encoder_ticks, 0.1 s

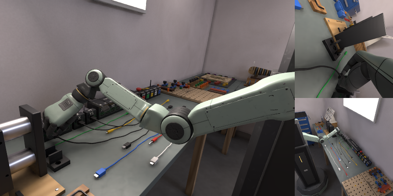R joints 79 49 62 35 -81 -92, 336 -735 43, 5 -50 -87, 99 11 0, 5, tips 20 39 148, 21 72 150, 8 54 76, -14 52 67. Torso joints 468. Base. Camera 631 -129 425, -78 -53 -33, -58 81 9
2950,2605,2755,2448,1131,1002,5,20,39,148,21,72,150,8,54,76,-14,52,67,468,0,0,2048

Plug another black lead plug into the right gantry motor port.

2953,2607,2748,2448,1135,998,0,22,55,144,24,57,145,8,54,76,-14,51,68,468,0,0,2048
